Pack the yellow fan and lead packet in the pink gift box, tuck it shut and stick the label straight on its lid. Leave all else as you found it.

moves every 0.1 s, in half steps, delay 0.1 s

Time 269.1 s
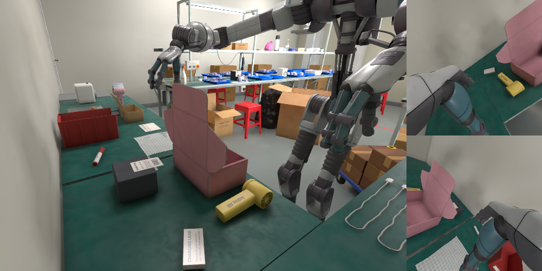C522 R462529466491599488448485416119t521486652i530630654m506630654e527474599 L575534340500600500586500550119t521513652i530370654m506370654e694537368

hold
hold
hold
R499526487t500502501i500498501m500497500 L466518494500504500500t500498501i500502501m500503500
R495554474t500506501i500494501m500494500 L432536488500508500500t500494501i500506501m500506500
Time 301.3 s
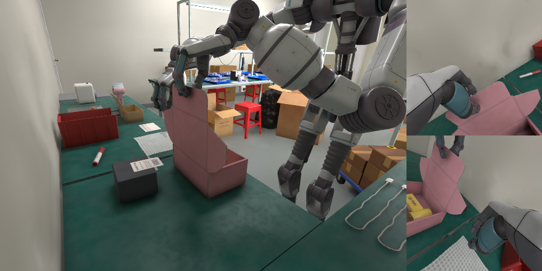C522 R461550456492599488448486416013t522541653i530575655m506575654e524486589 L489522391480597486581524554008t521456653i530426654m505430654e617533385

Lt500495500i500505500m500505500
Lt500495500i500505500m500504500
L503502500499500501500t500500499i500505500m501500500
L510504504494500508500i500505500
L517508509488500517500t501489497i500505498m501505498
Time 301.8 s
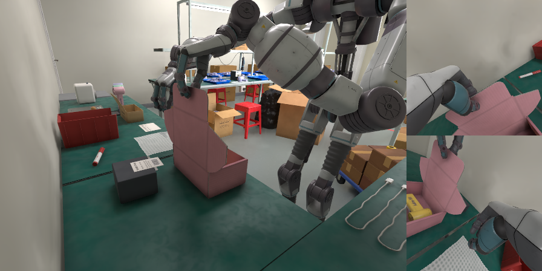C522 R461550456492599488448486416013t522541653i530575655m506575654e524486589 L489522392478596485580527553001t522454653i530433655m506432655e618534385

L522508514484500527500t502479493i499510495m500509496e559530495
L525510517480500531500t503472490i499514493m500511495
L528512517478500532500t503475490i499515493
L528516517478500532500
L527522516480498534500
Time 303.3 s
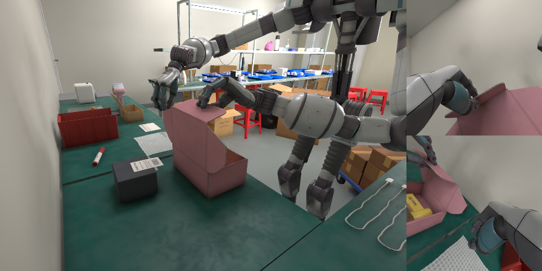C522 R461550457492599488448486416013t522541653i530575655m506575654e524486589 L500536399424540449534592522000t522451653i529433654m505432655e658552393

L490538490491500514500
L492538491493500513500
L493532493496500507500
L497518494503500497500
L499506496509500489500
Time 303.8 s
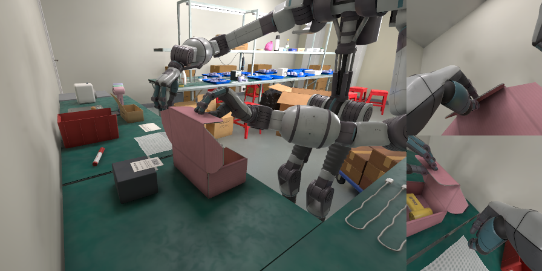C522 R461550457492599488448486416013t522541653i530575655m506575654e524486589 L499540398420528447524596515000t521451653i529432654m505430655e657552393

L503492497514500480500
L504480499519500473500
L506472500522500471500
L507470502520500472500
L507472502519500476500
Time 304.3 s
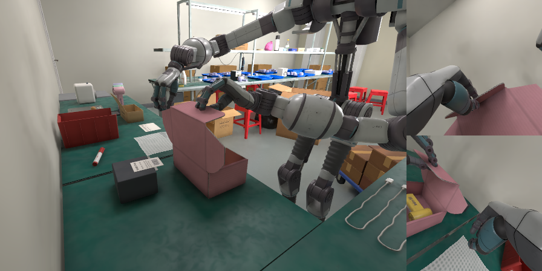C522 R461550457492599488448486416013t522541653i530575655m506575654e524486589 L500535399427547451539588525000t521451653i529432654m505432655e658553395

L506476500516500479500
L503486500
hold
L500502500501500499500
hold
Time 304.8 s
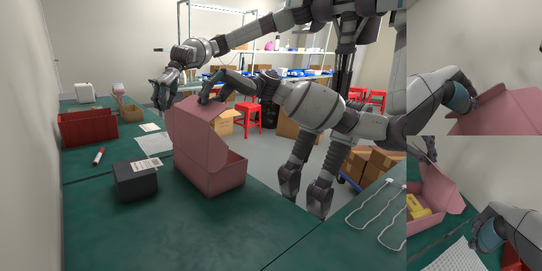C522 R461550456492599488448486416013t522541653i530575655m506575654e524486589 L501532400432558455549581532000t521450653i529433654m505432655e656553394

hold
L500502497
Lt502480492i500510496m501507497
L501500499t500493498i500504499m500503499
L504498501t500501500i500499500m500499500
L514490509
L524482516i500499500e510500499
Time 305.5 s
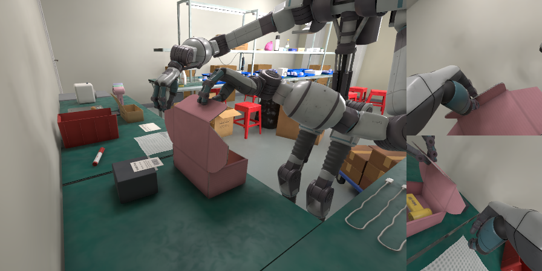C522 R461550456492599488448486416013t522541653i530575655m506575654e524486589 L502531400433559455549581532000t521452654i529432654m505431656e656553394

L531474520t500500499m500499500e511500497
L532470516501500499500t500502500i500497500m500497500
L527460493502504493500t500507500i500493500m500493500
L522448462504506487500i500493500m500495499
L514450425509510480500i500496500m501497499e499452407
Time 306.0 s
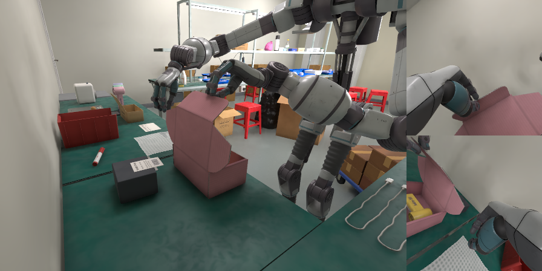C522 R461550456492599488448486416013t522541653i530575655m506575654e524486589 L508524403433560456551580532007t521455653i529428654m505427655e659552392

L509466403512514475500i501500500e503434383
L505488387510518470500e515420372
L505510384512518466500e523412377
L505528387513520465500e527408387
L502540393516520465500e524406399
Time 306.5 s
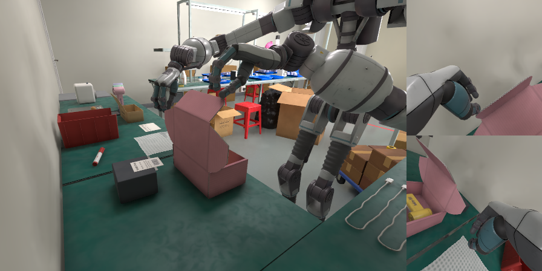C522 R461550456492599488448486416013t522541653i530575655m506575654e524486589 L511519376447579471573561531015t522459653i530425654m506424654e662531359

L500556397516520465500
R500502494 L499562398515520463500
R492502466 L499572407515520466500
R485508433 L497580417515518469500
R482512406 L494592433513516470500
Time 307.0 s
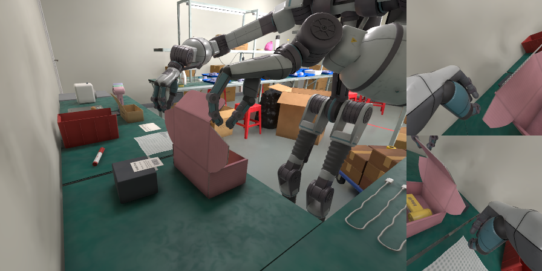C522 R460550454492599488448486416013t522541653i530575655m506575654e524487587 L512533353468594487591534523015t522459653i530425654m506424654e664514344

R479512398500498500500e470524406 L491594450510514476500
R487510409 L490580484507510482500
R498510432 L493556507504506487500
R505506465 L496526513
hold
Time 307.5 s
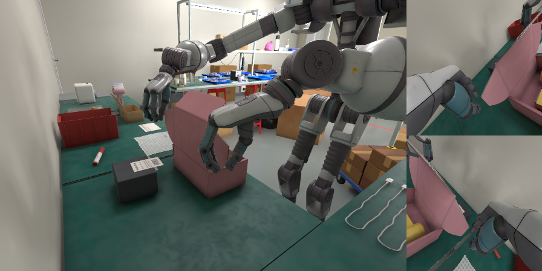C522 R457553431493599489449487415013t522541653i530575655m506575654e517493566 L511554344486599498598514515015t522459653i530425654m506424654e658510342

hold
hold
hold
hold
R503500497t500504500i500496500m500497500 L499500504t500496500i500503500m500503500
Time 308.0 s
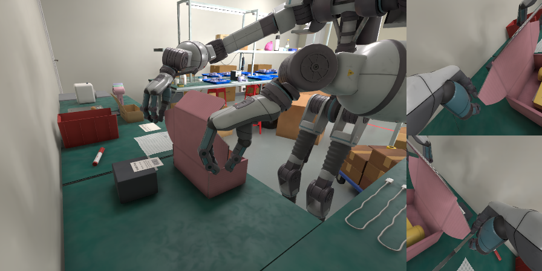C522 R457554430492599488449486415013t522541653i530575655m506575654e517494565 L511555345487599498598514515015t522459653i530425654m506424654e658511343

R507500496t500506500i500495500m500496500 L500498508t500495500i500504500m500505500
R510500493t500506500i500494500m500496500 L500498511t500495500i500504500m500505500
R511500492t500505500i500494500m500496500 L501500510t500495500i500504500m500505500
R513500493t500505500i500494500m500496501 L501500513t500495500i500504500m500505500
R514502495m500495500 L504500513t500495500i500505500m500505500
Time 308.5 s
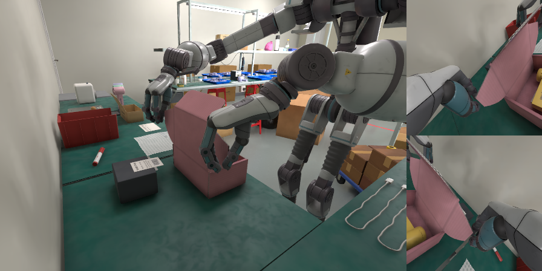C522 R459553429492599488449486415001t522548654i530569655m506570654e518494564 L511554347487599498598514515004t522454653i530429655m506430655e657511343

R516502502t500502499m500499499 L508498514500498500500t500496500i500505500m500504500
R520500506500502500500t500505498i500496498m500498499 L515498516t500498499i500501499m500501499
R524500510 L520500517500498500500t501493498i499504498m500503499
R525498512500502500500t501506499 L521500519500498500500t502489497i499506498m500504499
R527498510500502500500t502505499i500497499 L519500523
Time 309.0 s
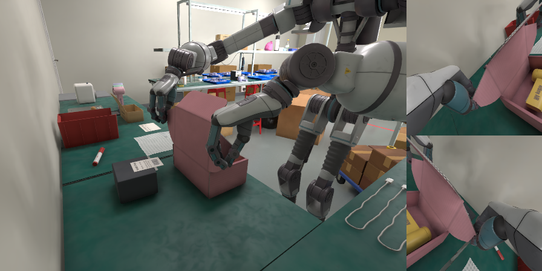C522 R463554430492599488448486416000t520550653i530565654m506566654e519495566 L514554350487599497598514516000t520449653i530434654m506435654e660512343

R532500508500504500500i500496499 L518500530500498500500t502497499i500502500m500501500
R535500505 L517500531500496500500
R537500501500504500500t503508498i500494499m500499500 L515500536e508504503
R535500499t503505499i500496499m500499500 L514498534501496499500
R537500498500504497500t503504499m500500499 L512498533503496500500i500502499
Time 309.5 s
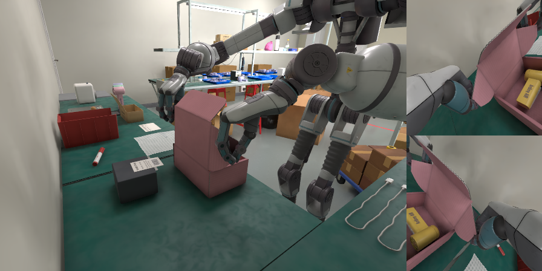C522 R472554432492599488446485417000t519551653i530564655m506565654e521497571 L519554358486599497597514518000t520449653i530435655m506437654e665514344

R531500498497504494500t503506498 L509500530506496500500
R528500498496506493500t503509497i499494498m500499499e504502507 L507500527507494502500t502495499
R525500498494506491500t502509497m500498500 L504500527510492502500
R524500493493508490500t502510497i499494497 L504500527511492503500t502492498i500504499m500501499
R523502492493508490500t503508498i500495498m500499500 L502500525511492503500t502491497i500506498m500502499
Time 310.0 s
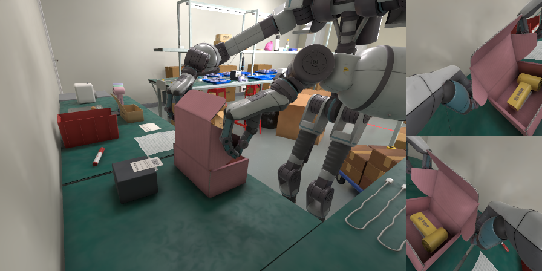C522 R479554431496599485441486420000t519552653i530564655m506565654e523499573 L521554365485599503596514524000t520449653i530435654m506437654e666517346

R523500489493508490500 L500500525511492503500i500505498
R521500488492508491500t503507498 L494498525511492503500t502493498
R520500486492508491500t502506498i499496498 L493500524511492503500t502492497
R516500488493508493500t502504499i499497499m500501500 L491500522511492503500i499505498
R512500486494506494500t502502499i500498499 L491500520510494504500t502491497
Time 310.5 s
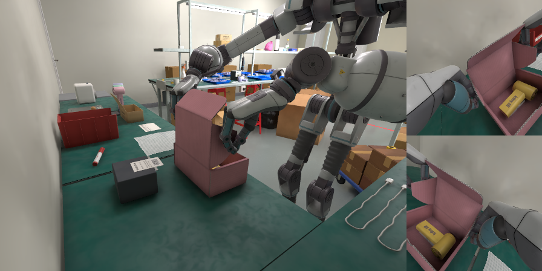C522 R485554428503598479435486426000t520552653i530564655m506565654e525502572 L521554371482598510594514532000t520448653i530435654m506437654e666520349

R512502486494506494500i500498499 L491500517508494503500i500506498
R509502489494506494500 L491500511506494503500t502494499i500504499m500501500
R504500493 Lt501497500i500502500m501500500
Lt501498500i500501500m500500499
Lt501499499i500501500m500499500
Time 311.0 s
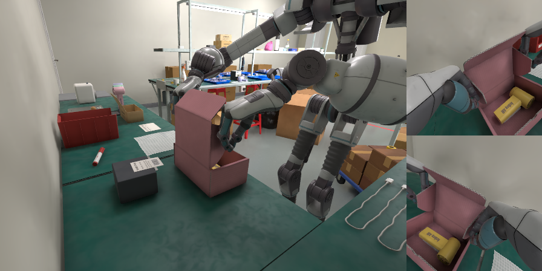C522 R487554425506596474430486430000t520552653i530565655m506566654e526505571 L519554374479597516592514537000t520448653i530434655m506436654e666523352

hold
Lt501498499m500501500
Rt501502499 Lt501497499i500502499
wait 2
Lt501496499
R497500503501498501500t501501499i501500500m500501500 L503500497499502499500t501498499i501500500m500499500
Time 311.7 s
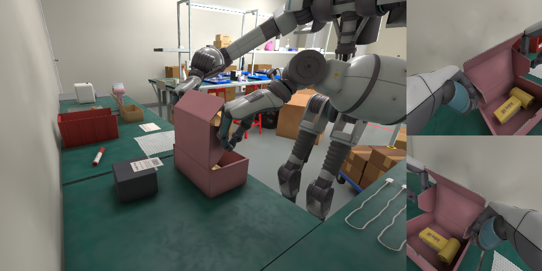C522 R487554425506596474430486430000t519551652i530565655m506566654e526505571 L519554374479597515592514537000t520449653i530435655m506436654e666523352

R489500511506494506500t501490501i501510501m500510501 L507500487494506497500t501508501i501490501m500492501
R480498520510488510500t501478501i501522501m500521501 L513500473487508496500t501522501i500479501m500478501
R473496524513486513500t501472501i501525502m500524501 L516500465483512494500t501525501i501480500m500473501
R466498522513486513500i500517500m500517500 L512500458483512494500t500521500i500477500m500482500
R454498519510486513500i499515498 L504500449485512496500t500510499i499484498m500490499
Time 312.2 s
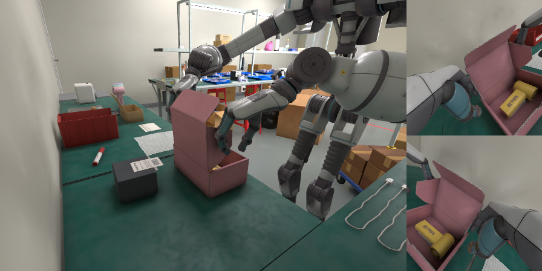C522 R482554430501598481437486423039t521528654i531587656m506589655e524501572 L522554368483598508594514530036t521470654i531415655m506412655e667520349

R445498515508488511500t500497500i498511498 L495500443487512496500i498488498
R442500509506490506500i499504499 L488498445493512496500i499500500
R451498498500490494500t501501500i500497500 L482498453506508497500t500501500i500504501
R466496488490492476500e480478480 L478496471525506500500
R480494480485496462500 L473494487541504502500
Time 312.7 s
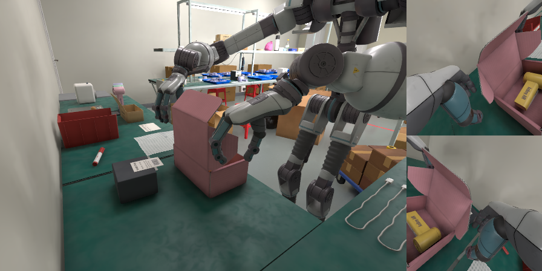C522 R470553432500599485446487417051t521522653i530595654m506593655e521496571 L519554355487599506597512521051t521477653i529405655m506407654e666513344

R486492477482498453500 L470492495549502502500
R488494473480498450500 L470492498554502501500
R488494473478498449500 L470494498555502502500
R493496473478498452500 L470494501552502502500
R499496476481498457500 L477496505545502504500e469516517
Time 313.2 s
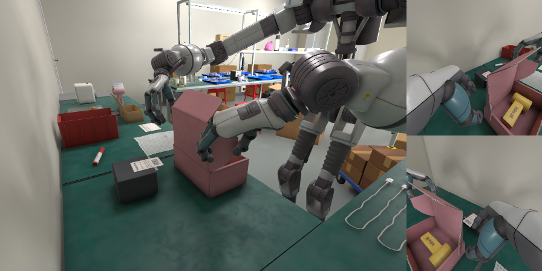C522 R467551424543584468444497417050t521523653i530594654m506593655e518499559 L511552357486584552598502522051t521478653i530406655m506407654e657515346

R507498479486498469500 L483496514534502503500
R520498483492500483500 L493500524518500502500
R530500488 L498500533
R533500488 L501498533
R528498486 L498498533
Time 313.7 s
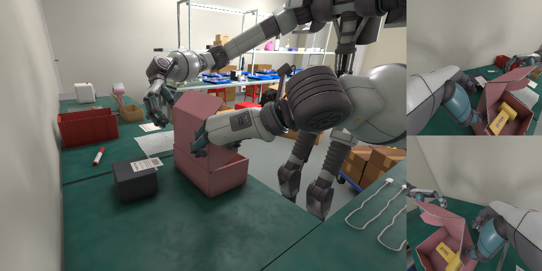C522 R472550420555575463445500417050t521523653i530594654m506593655e520503555 L509551362486575565598500521051t521478653i530406655m506406654e654517348

R526502483499500501500 L495502530
R524504485 L495504530500500503500
R527504488496500501500 L498504530
R527504493494500503500 L504506530500500506500t501499500
R528508500493500504500e510508521 L511508526500500508500
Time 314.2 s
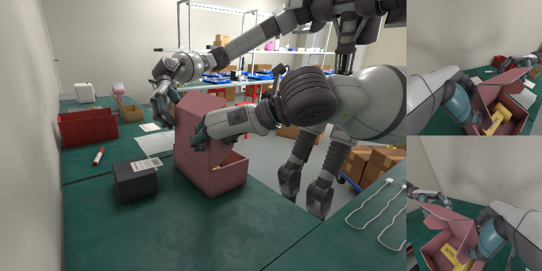C522 R479551416554574461445497417050t521523653i530594654m506593655e521505557 L508552370484575565598502521051t521478653i530406655m506406654e656520350

R528512506491500506500 L515510524497500511500
R527514513490500507500 L521514522497500511500
R527516516489500508500t502500500 L524516522497500514500t502500500
R525516515487500507500 L524518516498498516500
R522520514487500507500i500499501 L522518514498498516500
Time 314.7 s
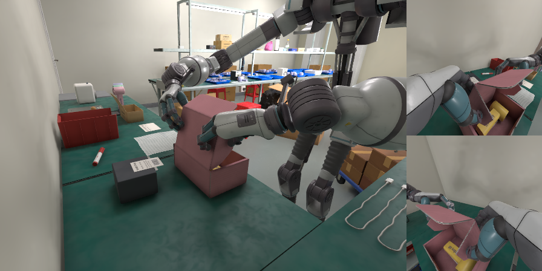C522 R486554419550574455446486417050t521523653i530594654m506593655e526509565 L513555376476574563597514521050t521477653i530406655m506406654e665524353

R520522514487500507500 L520520514497500514500
R518522513487500507500i500497500 L518520513497500514500t501500501i500501500
R515520513487500507500 L515520510498500513500
R514520512490500507500 L514518509498500513500i500502500
R513520510490500507500i499497500 L513516507498500513500t501500500
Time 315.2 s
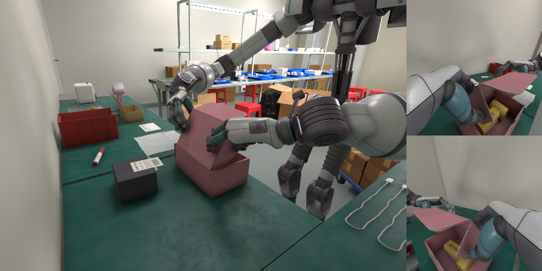C522 R490559421544572446447473420051t521522653i530595655m506594655e533516570 L517560378467572561594526520051t521477654i530406655m506406654e673529357

R510520510491500506500i499496500 L513516504497500511500
R507518510493500504500 L510516504498500510500m500501500
R504514507494500503500i499496499 L506510503498500507500
Rt502501500m500498499 L503506500
R500506503i500497499 Li500502499m500502500
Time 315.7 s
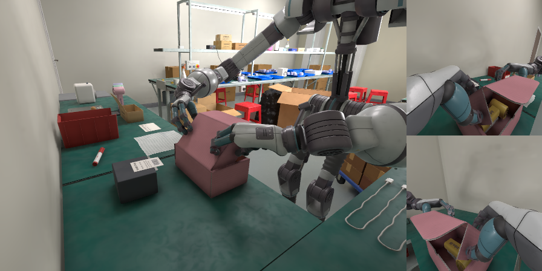C522 R492561423541570442448465422051t521522653i529593655m506595655e539521572 L520563379461570560592534520052t521478654i530407655m506406654e677532360

Rt502502500m500497499
Lt502499499
Rt501501500i500498500m500499500 L506496492t502501499i500498500m500499500e506492492
Rt500504500i500497500 L517486469t501503499i500496500m500497500e516484485
Rt500506500i500496500m500498500 L525466457499498496500t501504500i500495501e525468468
Rt500506499 L522442473493492487500e523444447
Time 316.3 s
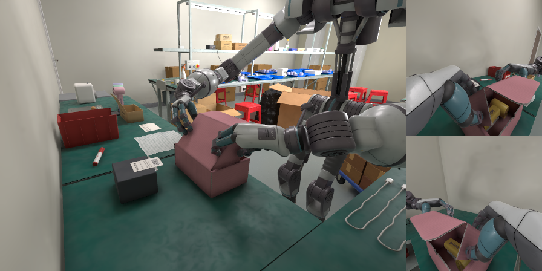C522 R491561423542570442448465422051t521523653i530593655m506595654e539521572 L522561375461571559592534520055t522480653i530405654m506404655e679529357

L516428502486488477500t499501500i500499500e514434439
Rt501502500i500497500 L507426527482486470500e491446453
Rt501500500i500499500m500499500 L501436541479484467500
R501504501500500500500t501499501 L494438548478482466500
Rt501498500 L485448562474478459500
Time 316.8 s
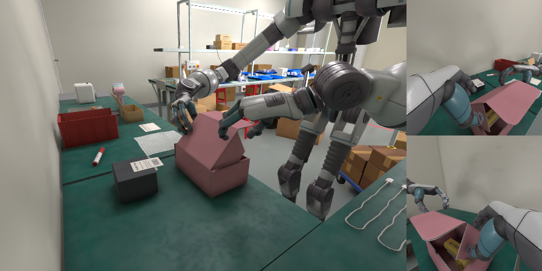C522 R491561423542570442448466422048t521526653i530593655m506595655e539521572 L525546377471583547595518526058t522482653i530403654m506403655e678519348

Ri500499500m499499500 L475460580470474451500
Rt501498500 L463482600467472449500
L453504610467472449500
L455522600470478454500
R500502500 L463532577476484464500
